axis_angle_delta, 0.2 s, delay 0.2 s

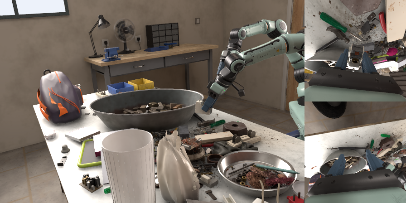R 384 135 200, 30 41 -86, -75 66 5, 64. L 452 434 117, 51 -7 -86, 26 96 7, 41. Camera 357 1525 494, 29 -91 -29, -96 -28 -8

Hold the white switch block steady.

right position: 0.6 3.4 -1.7; rotation: 0.29 -0.49 0.82 20.4
left position: -0.9 -3.6 0.1; rotation: 0.10 -0.06 -0.99 21.3; gripper: 3.1
